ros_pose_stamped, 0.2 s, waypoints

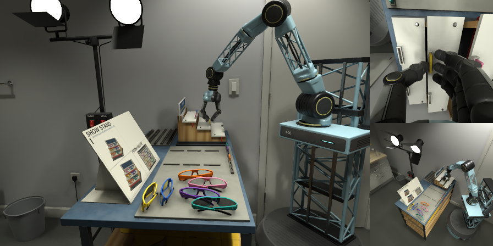R 382 -481 159, 9 -8 -99, 79 -61 12, 9, tips 0 -17 176, 30 15 178, 0 15 178, -30 14 178. Base. Camera 1227 709 452, -47 -85 -22, -87 49 -3
pose: {position: {x: 0.3824, y: -0.4810, z: 0.1588}, orientation: {x: 0.896, y: 0.440, z: 0.023, w: 0.054}}
gripper: {position: 0.0093}
thumb: {thumb_x: 0.0000, thumb_y: -0.0175, thumb_z: 0.1762}
index: {index_x: 0.0303, index_y: 0.0147, index_z: 0.1783}
middle: {middle_x: 0.0000, middle_y: 0.0151, middle_z: 0.1784}
ring: {ring_x: -0.0303, ring_y: 0.0143, ring_z: 0.1775}
base: {forward: 0.0000, left: 0.0000, turn_left: 0.000}

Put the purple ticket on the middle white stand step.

pose: {position: {x: 0.3880, y: -0.4552, z: 0.1766}, orientation: {x: 0.895, y: 0.442, z: 0.025, w: 0.051}}
gripper: {position: 0.0120}
thumb: {thumb_x: 0.0000, thumb_y: -0.0186, thumb_z: 0.1762}
index: {index_x: 0.0303, index_y: 0.0156, index_z: 0.1783}
middle: {middle_x: 0.0000, middle_y: 0.0170, middle_z: 0.1784}
ring: {ring_x: -0.0303, ring_y: 0.0162, ring_z: 0.1785}
base: {forward: 0.0001, left: 0.0000, turn_left: 0.000}
